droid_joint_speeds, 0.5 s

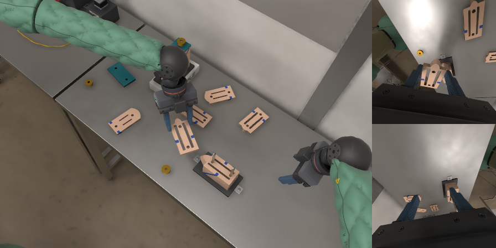R joints 126 56 -122 97 -52 75 -61, 785 -343 1033, -1 38 -93, -100 -4 0, 75. L joints 121 30 -112 104 132 -69 121, 695 -14 1030, -18 -28 -94, 86 -51 -1, 55. Torso joints 520. Camera 331 -326 1879, 38 30 -87, 64 -77 2

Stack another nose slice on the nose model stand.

[0.00, -0.01, 0.00, 0.00, 0.00, 0.00, 0.00, 0.32, 0.19, -0.40, -0.15, -0.09, -0.02, 0.42, 1.09, 0.59, 0.001]
